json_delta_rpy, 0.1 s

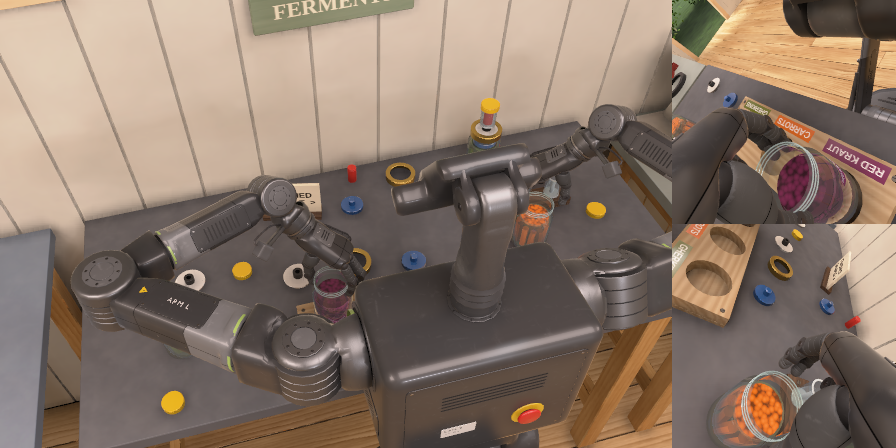R 399 -338 132, 0 0 -100, 27 96 0, 80, tips 15 -1 124, 24 94 125, 6 94 125, -10 41 66, -21 39 59. L 290 137 152, 0 1 -100, 50 87 1, 59, tips 16 -9 125, 24 -83 125, 7 -83 125, -10 -43 56, -22 -42 51. Base. Camera -426 250 1134, 65 -12 -75, -23 -97 -5

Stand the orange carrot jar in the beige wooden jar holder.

{"right": {"position": {"x": -0.1, "y": 0.7, "z": -2.4}, "grip": 0.84}, "left": {"position": {"x": -0.1, "y": -0.7, "z": -1.5}, "grip": 0.46}}
